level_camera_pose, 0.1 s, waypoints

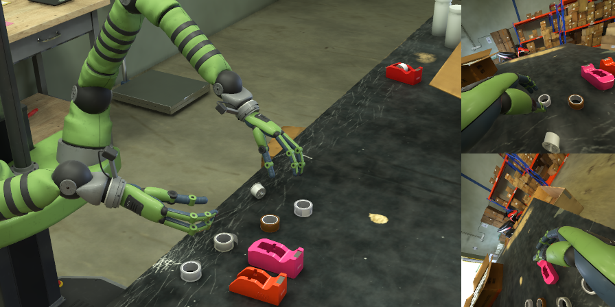R -92 761 1218, 81 17 56, 48 36 -80, 22, tips 20 67 141, 23 104 144, 6 102 144. L 73 904 1547, 6 93 -36, -88 21 42, 51, tips 25 -55 146, 24 -120 141, 6 -122 143. Camera 986, -1 48 88, 100 3 0
R477690555581517556548536420022t500500500i500500500m500500500 L518726637506593464412521542051t500500500i500500500m500500500

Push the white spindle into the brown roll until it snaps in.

R477690554581516556548536420021m500499500 L514724639509589455408525530052t500501501i500501500
